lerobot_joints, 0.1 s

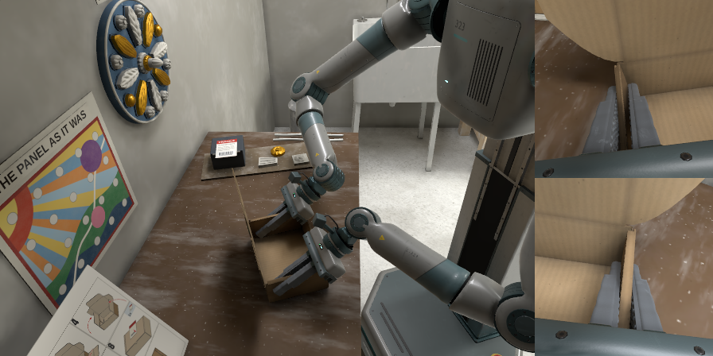R joints 48 31 -97 107 -11 -78 100, 621 -118 25, 82 -1 -57, -2 -100 -1, 9. L joints 20 24 -55 110 -17 -71 62, 623 105 50, 82 -2 -57, -2 -100 0, 12. Torso joints 825. Base. Camera 709 668 820, -13 -78 -61, -97 24 -10
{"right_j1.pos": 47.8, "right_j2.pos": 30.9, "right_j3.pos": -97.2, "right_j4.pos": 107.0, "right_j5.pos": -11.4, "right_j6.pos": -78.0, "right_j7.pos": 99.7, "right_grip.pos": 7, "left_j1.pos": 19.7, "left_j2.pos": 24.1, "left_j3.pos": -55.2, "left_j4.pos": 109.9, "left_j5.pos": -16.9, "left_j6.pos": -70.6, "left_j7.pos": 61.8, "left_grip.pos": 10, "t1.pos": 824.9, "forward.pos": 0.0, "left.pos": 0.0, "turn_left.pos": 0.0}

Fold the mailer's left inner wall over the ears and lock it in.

{"right_j1.pos": 46.9, "right_j2.pos": 30.8, "right_j3.pos": -98.0, "right_j4.pos": 105.6, "right_j5.pos": -14.8, "right_j6.pos": -77.6, "right_j7.pos": 100.9, "right_grip.pos": 6, "left_j1.pos": 19.8, "left_j2.pos": 24.3, "left_j3.pos": -55.9, "left_j4.pos": 108.4, "left_j5.pos": -17.3, "left_j6.pos": -69.3, "left_j7.pos": 63.1, "left_grip.pos": 7, "t1.pos": 824.5, "forward.pos": 0.0, "left.pos": 0.0, "turn_left.pos": 0.0}
